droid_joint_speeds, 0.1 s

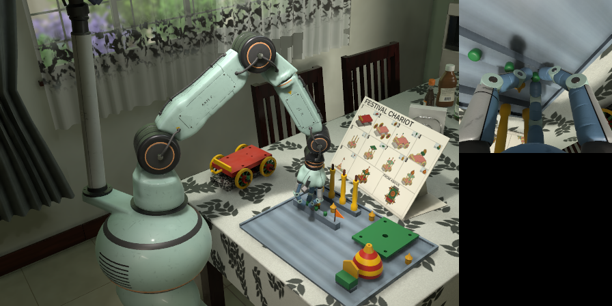R joints 39 42 106 22 32 -130, 364 -277 49, 3 14 -99, 32 94 14, 12, tips 0 -14 146, 12 7 147, -12 7 147. Torso joints 286. Base. Camera -853 -871 961, 71 53 -47, 57 -82 -6

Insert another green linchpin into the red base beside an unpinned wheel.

[0.00, 0.00, 0.00, 0.00, 0.00, 0.00, 1.00, 0.000, 0.000, 0.000, -0.014, -0.002, 0.000, 0.014, -0.005, 0.000, 0.000, 0.000, 0.000, 0.00]
